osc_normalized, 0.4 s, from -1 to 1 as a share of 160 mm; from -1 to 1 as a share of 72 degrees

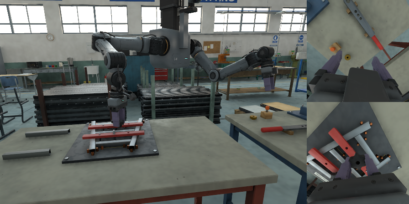R 193 -669 105, 0 0 -100, 40 -92 0, 42. L 658 76 208, 24 -7 -97, -1 -100 7, 94. Base. Camera 858 -1142 409, -66 71 -25, 74 68 -2

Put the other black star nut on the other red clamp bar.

[-0.207, -0.039, -0.112, 0.001, 0.000, 0.192, 0.32, 0.000, 0.000, 0.000, 0.000, 0.000, 0.000, -1.00, 0.000, 0.000, 0.000]
